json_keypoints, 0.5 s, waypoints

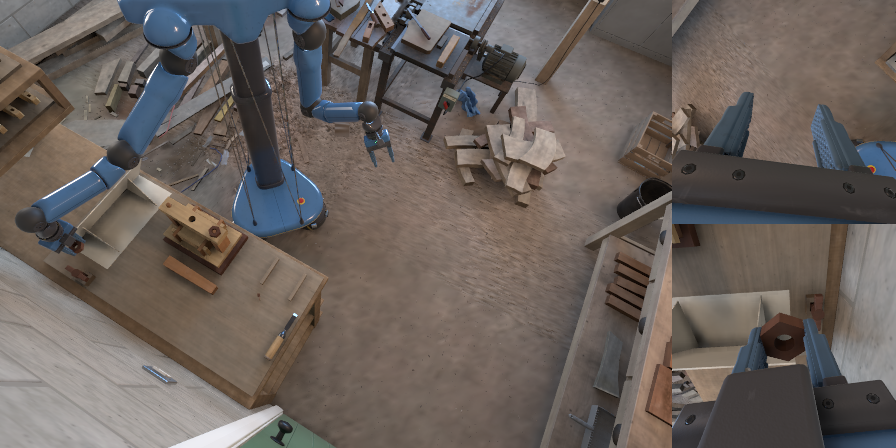R 451 -737 1148, 0 0 -100, 76 -66 0, 39. L 419 420 1118, 49 24 -84, -16 -92 -35, 60. Base. Camera 1142 -96 2443, -36 17 -92, 32 95 5
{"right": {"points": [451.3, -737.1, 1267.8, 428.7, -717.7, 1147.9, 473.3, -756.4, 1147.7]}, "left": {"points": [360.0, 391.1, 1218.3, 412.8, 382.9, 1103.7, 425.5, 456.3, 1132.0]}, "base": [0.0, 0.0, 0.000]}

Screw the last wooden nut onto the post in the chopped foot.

{"right": {"points": [451.2, -736.3, 1268.3, 443.3, -729.8, 1148.3, 458.5, -743.1, 1148.3]}, "left": {"points": [360.0, 391.9, 1218.2, 412.8, 383.4, 1103.6, 425.6, 456.9, 1131.8]}, "base": [33.1, 138.2, -0.105]}
